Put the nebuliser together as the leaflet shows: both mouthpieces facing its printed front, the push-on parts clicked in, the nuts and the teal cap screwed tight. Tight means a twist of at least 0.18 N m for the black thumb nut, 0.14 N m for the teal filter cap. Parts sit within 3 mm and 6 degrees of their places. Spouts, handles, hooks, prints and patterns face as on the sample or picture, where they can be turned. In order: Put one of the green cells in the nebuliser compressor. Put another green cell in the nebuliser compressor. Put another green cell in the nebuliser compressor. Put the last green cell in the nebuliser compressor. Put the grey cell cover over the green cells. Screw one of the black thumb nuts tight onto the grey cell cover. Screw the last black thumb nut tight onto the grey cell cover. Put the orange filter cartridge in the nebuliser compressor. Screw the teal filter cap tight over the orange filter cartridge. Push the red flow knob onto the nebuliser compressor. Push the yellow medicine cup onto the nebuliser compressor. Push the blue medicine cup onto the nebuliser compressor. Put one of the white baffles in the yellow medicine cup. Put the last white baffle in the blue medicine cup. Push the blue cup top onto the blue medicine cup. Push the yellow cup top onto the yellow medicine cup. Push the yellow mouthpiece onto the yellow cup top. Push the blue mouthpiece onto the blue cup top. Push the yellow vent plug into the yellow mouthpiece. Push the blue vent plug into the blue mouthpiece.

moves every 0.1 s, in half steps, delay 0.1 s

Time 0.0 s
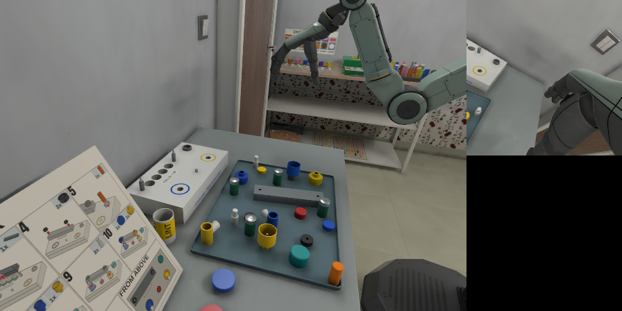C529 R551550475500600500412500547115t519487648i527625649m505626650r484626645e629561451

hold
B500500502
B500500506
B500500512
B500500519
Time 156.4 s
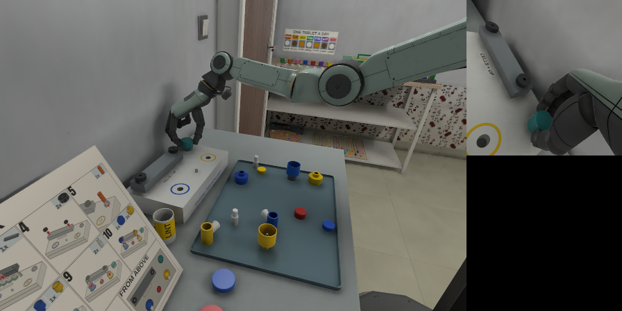C529 R467600456500600500402500479033t519530649i531581650m508582650r487552567e569540423

R500502500500526500500t500503500i500498500m500499500
R500502500500530500500t500499500i500501500m500501500
R500504500500532500500
R500504500500532500500t501499500i500501500m500501500
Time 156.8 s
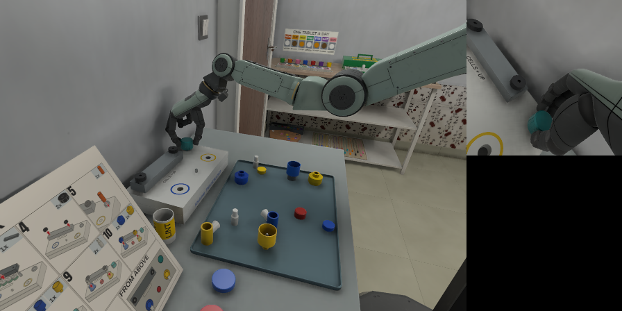C529 R467600456500600500400500498035t519529649i531582650m508583650r487552567e571545420

R499500498500528500500i500501500m500501500
R501492489500516500500t500497500i500503500m500503500
R504488484502506499500t500494500i500507500m500506500r500499503
R508492506m500506500r500499506
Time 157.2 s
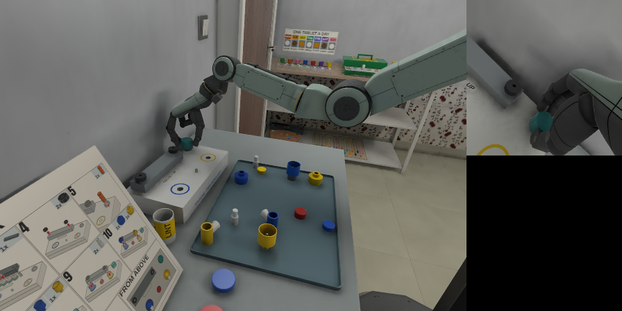C529 R467599454500600500401500514042t519526649i531586650m508587650r487551568e574551415

R513496534m500504500r500499506
R524498549r500499507
R535502546m500499500r500499506
R549502525i499497500r500498505
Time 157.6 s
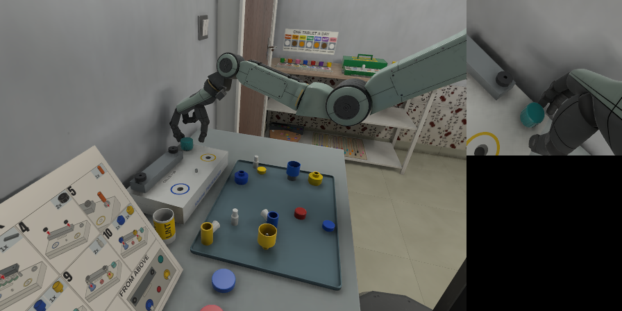C529 R471598461500600500401500514051t519522649i532593650m508591650r487550575e575551418

R558502499i499495500r500499503
R549502468i499493500
R532502446
R508504439i501498500
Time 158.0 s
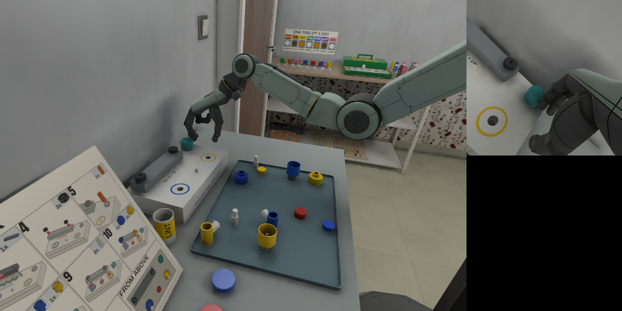C529 R481598460499600501401499515047t519522649i529587650m508590650r487549579e583559417

R493504444
R477502446i501502500m501501500
R463506449i500503500
R446508468m502509502
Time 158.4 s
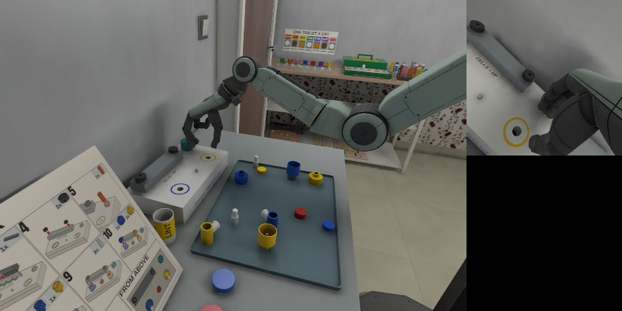C529 R479598447499600501401499515044t519522649i531588650m508582648r487549579e583563409

R439508498i500501500m501510503
R449508532m501512503
R470504551m500509502
R489498539
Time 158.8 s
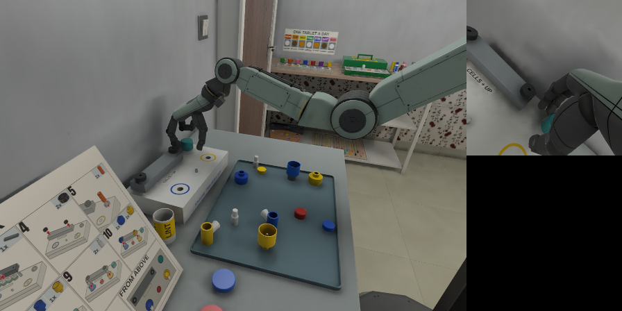C529 R468599451500600500401500514050t519522649i531590650m509594651r487549579e575554413

R498496515m499499500
R499500498m499496499
R496500495m499495499
R498500501
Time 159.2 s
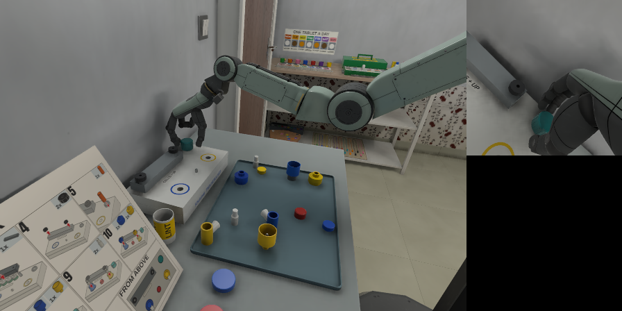C529 R468599453500600500401500514049t519522649i531590650m508592650r487549579e574552414

R503500522
R509500541
R521498548
R535500546
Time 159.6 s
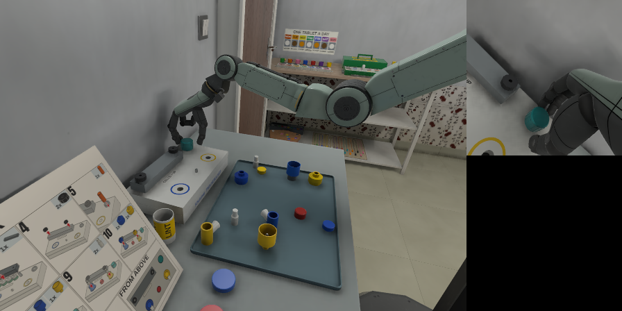C529 R470599460500600500401500514050t519522649i531592650m508590650r487549579e575551418

R549502525
R558502499i499495499
R549502468i500494499
R532502446
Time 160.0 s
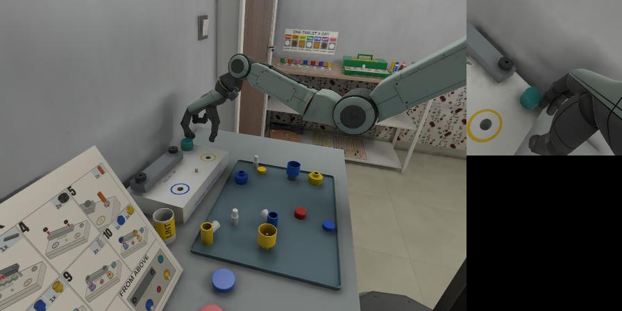C529 R479599463499600501401499515049t519522649i530591650m508590650r487549579e581557418

R510502438
R493504444
R476504449i500502500
R461506449m502505501
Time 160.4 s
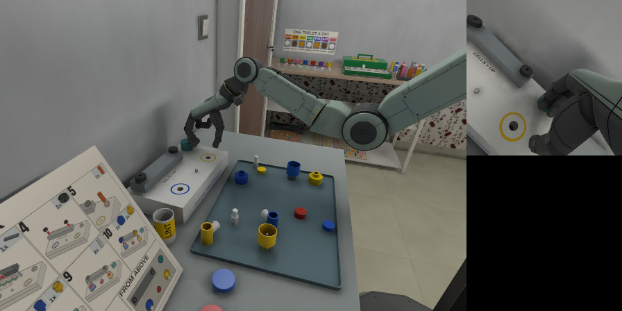C529 R481599452499600501401499515044t519522649i530588649m507583648r487549579e585564412

R446508468m502510503
R439508498m501511503
R451506532m500512503
R471502555m500508502
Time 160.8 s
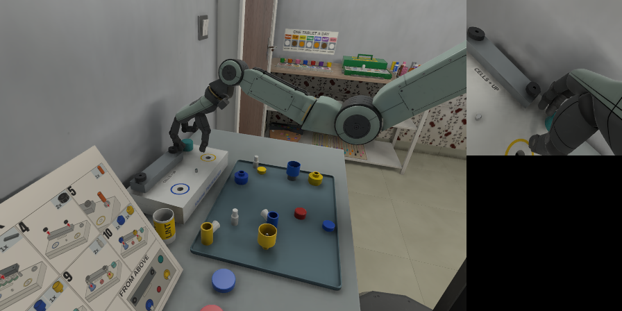C529 R470600447500600501401500514048t519522649i530589649m509590650r487549580e578559410

R491498559
R500498548m500498500
R495504518m499495499
R487510491500496500500
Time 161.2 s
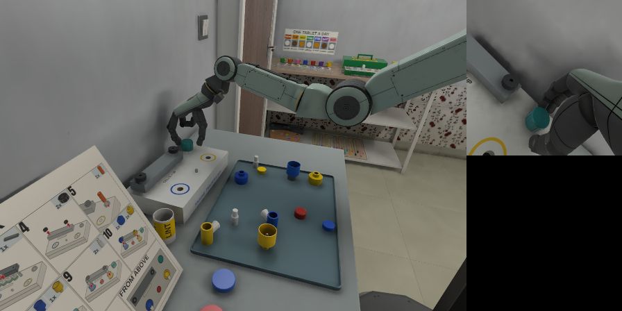C529 R468600458500600500401500514051t519522649i530590650m509594651r487549579e574551417

R489508485500476500500
R496502495501456502500m500499499
R501498502501450502500
R501498502500454500500
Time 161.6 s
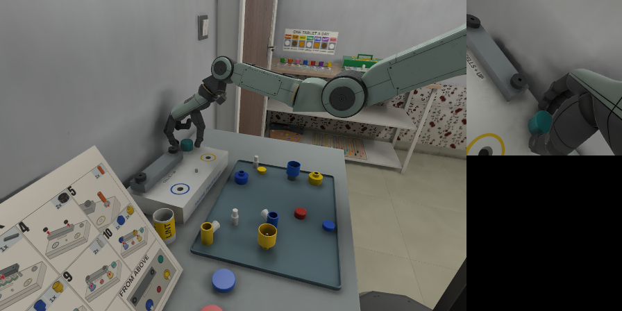C529 R466602456500600500400500492049t519522649i530589649m508590650r487549580e571546419

R501498502498464501500
R500498500498482501500
hold
hold
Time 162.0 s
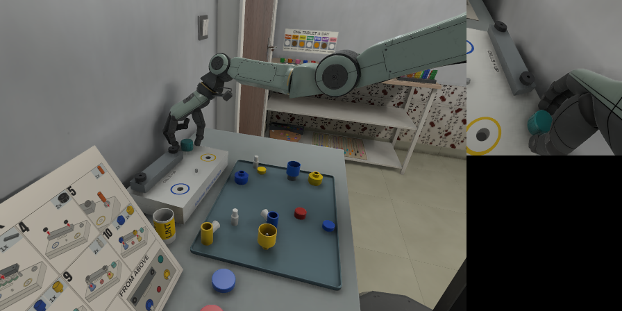C529 R466601456500600500404500471049t519522649i530589649m508590650r487549579e567535425

hold
R500500500500504500500t500504499i500498500m500497500
R500500500500506500500t500506499i500496500m500495500
R499500498500502500500t500505500
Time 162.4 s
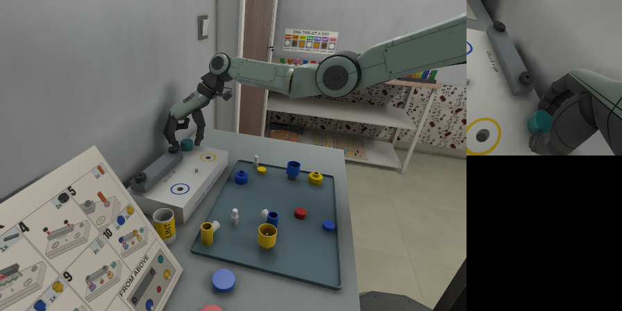C529 R466601456500600500404500473045t519524649i530588649m508589650r487549579e567536425

R499500498500496500500t500503500i500497500m500495500
R500500500t500503500i500497500m500496500
R500500500500504500500t500498500i500497500m500496500
R500500500500520500500i500497500m500496500
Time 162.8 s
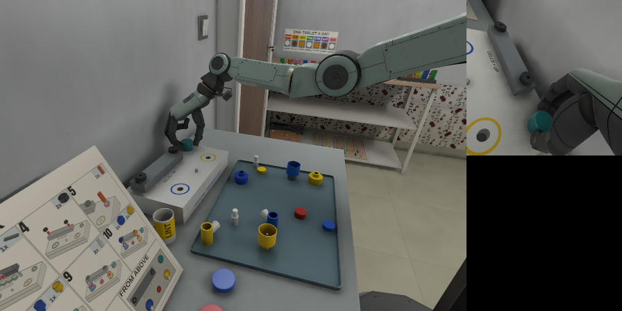C529 R466601456500600500404500472037t519527649i530584649m508583650r487549579e567535425

R500500500500536500500i500497500m500495500
R502500499500544500500i500497500m501500500
R502500499500550500500i500497500m500501500
R500502500502554499500i500500501
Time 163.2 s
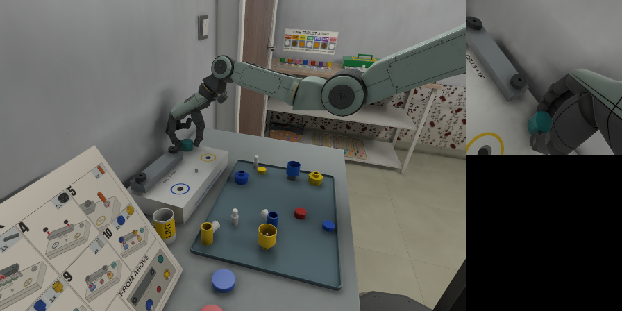C529 R466601456500600499400500500037t519525649i530581650m509582650r487549579e571545420

R500500500502556499500t501506499i500499500m499495499
R501500502500558500500t501512498i499496499m500493498r500500497
R500500500500558500500t501516497i499493498m500491497r500500496
R501500497501556497500
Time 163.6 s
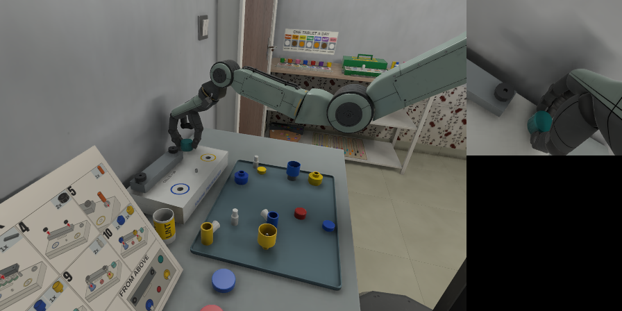C529 R466601456499600499409500542033t519528648i531581650m508580650r487549578e574553412

R499500498501556497500t501514497i499493498m499491497r500500497
R499500498500558500500r500500497
R502500499500558500500t502514497r500500497
R500500500500556500500r500501497
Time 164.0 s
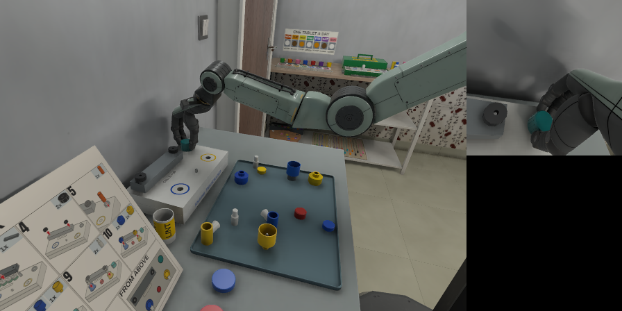C529 R466601456499600500435500576032t519529648i531580650m508580650r487549574e571552407

R499500498501556497500r500501497
R499500498501554497500
R499500498500546500500t501514497r500501497
R502498499500538500500
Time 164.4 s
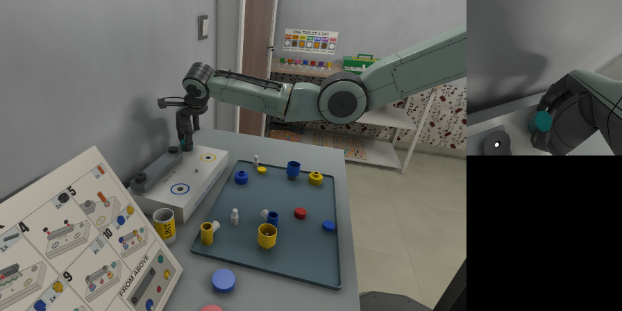C529 R466601456499600500475500597032t519529648i530580650m508580650r487550570e561541403

R500500500499532498500
R499500498499518498500r499501498
R501498497500506500500
hold
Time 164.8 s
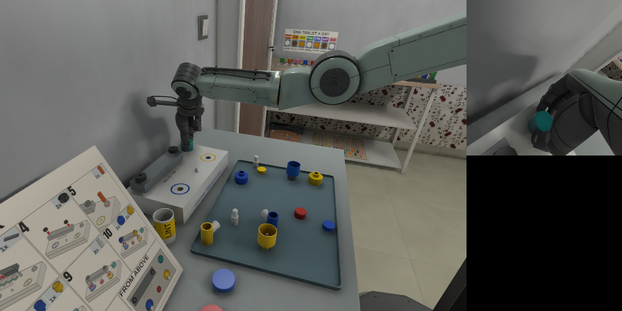C529 R466601456500600500490500599032t518529648i530580650m508580650r486551567e556533403

hold
R502500499500496500500t502511498i500495499m500493498
R502498499500492500500t501504500i500498500m500498500
R502498499500492500500t500499500i500501500m500501500
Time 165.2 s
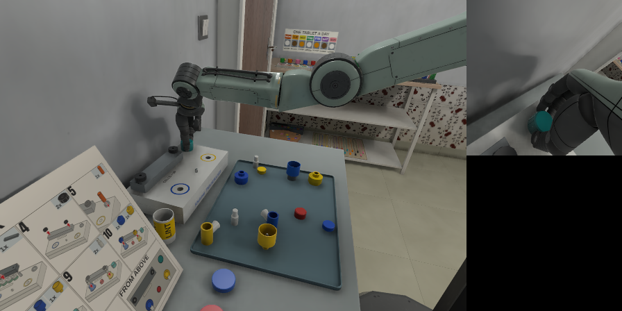C529 R467601456500600500487500599033t519529648i531581650m508580650r486551567e557535403

R500500500
R499500498500496500500i500500499m500501499
R499500498500492500500t499499500i500501500
R500500500500476500500t499497500i500503500m500503500
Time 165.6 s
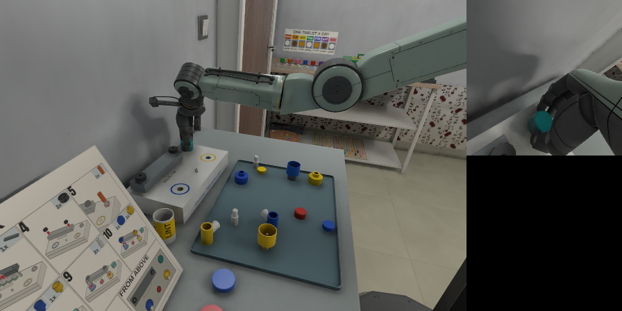C529 R466601456500600500483500598036t519527648i531583650m508582650r486551567e559537403

R500500500500458500500t500494500i499507500m500509500r500499504
R500500500500448500500m500509500r501499506
R500500500500444500500t501498500i500504500m500505500r501499506
R501500502498442501500r500499507
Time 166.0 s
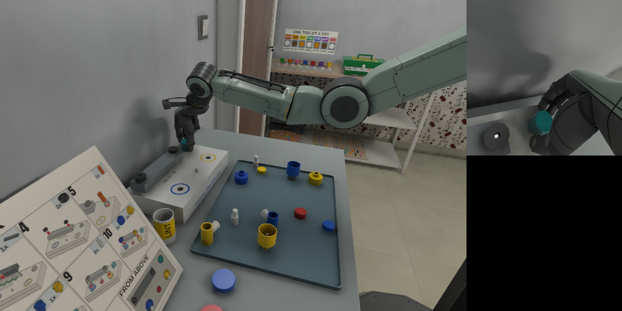C529 R466601456500600500453500588048t519522648i530589650m508591650r486550571e565546404

R500500500498442501500m500499500r500499506
R501500502499442503500r500499505
R500500500499440503500r500499503
R500500500500440500500
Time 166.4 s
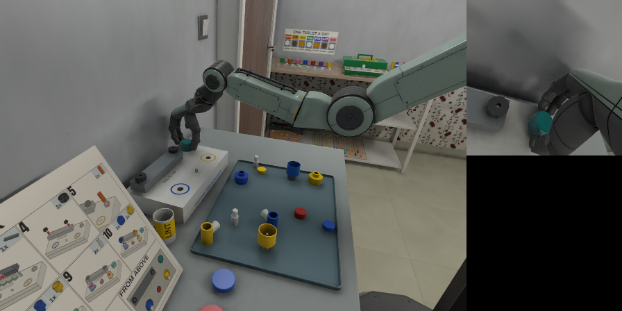C529 R466601456500600500416500554048t519523648i531589650m508590650r487549579e573553409

R501500502500442500500
R501500502498442501500
R501500502498442501500
R501498502498456501500
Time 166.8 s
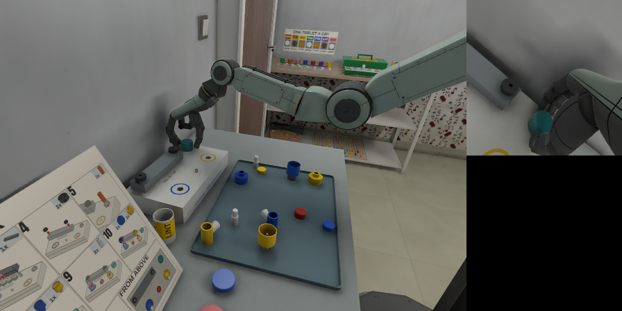C529 R466601456500600501402500518048t519523648i531589650m508590650r486548580e573551414

hold
R500500500498496501500
hold
hold
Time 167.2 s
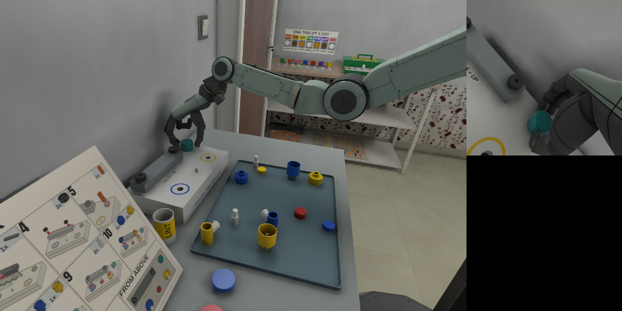C529 R466601456500600500400500504048t519523648i531589650m508590650r486548580e572547418

R501500497500504500500t500504500i500497500m501496500
R501500497500506500500t500505500i500496500m501495500
Ri500496500m500495500
R500500500500498500500t500504500i500496500m500495500
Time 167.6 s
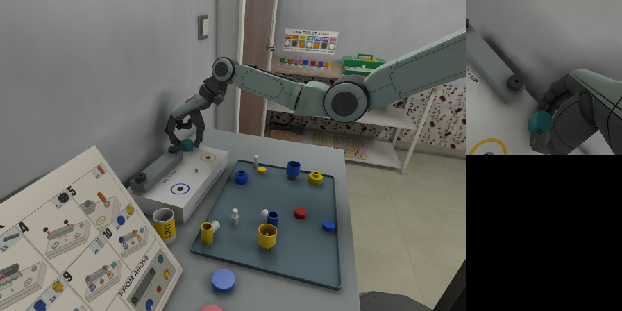C529 R467601456500600500400500506040t519527648i531586650m508585650r486548580e573549418

R500500500500496500500t500503500i500496500m500495500
R501500502500500500500t500499500i500496500m500495500
R500500500500516500500i500496500m500499500
R500500500500538500500i500499500
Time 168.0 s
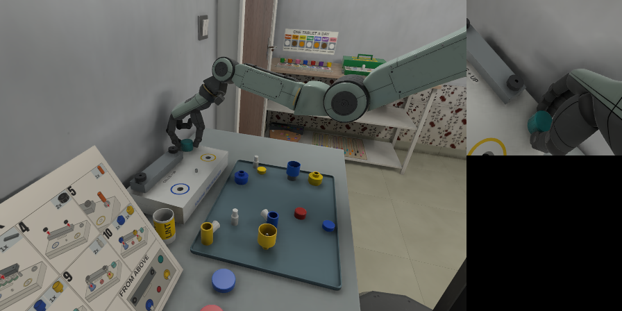C529 R466601456500600500400500507036t519527649i531582650m508582650r486548580e572548418

R500500500500552500500t501506499i500499500m500497499r500500499
R500500500500556500500t501513498i499497499m499493498r500500497
R500500500502556499500t501516497i499494498m499492497r500500496
R500500500501556497500
